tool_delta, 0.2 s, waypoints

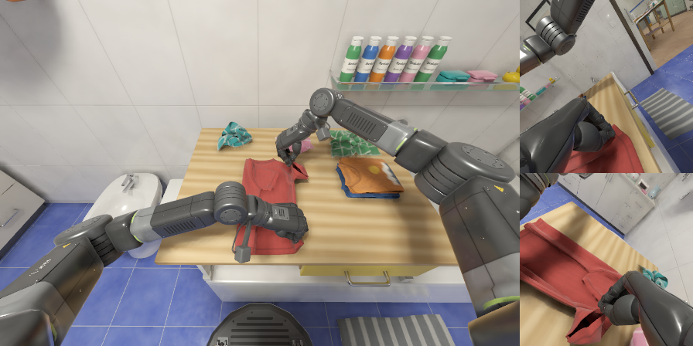R 99 453 462, 15 99 -2, -98 15 10, 0, tips 14 46 123, 22 49 125, 4 47 125, -13 47 122, -28 49 109. L 94 499 217, 28 96 1, -96 28 -4, 0, tips 13 -49 122, 21 -45 124, 4 -52 128, -12 -47 122, -28 -49 109. Base. Head 0 45. Camera 1374, 0 74 67, 100 0 0

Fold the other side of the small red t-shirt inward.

R501517499499500500500t507536477i497477488m502489493r500501500l500500500 L500505498504499500500t508466478i496520489m501517491r500499500l500499500 B499500500 E501499
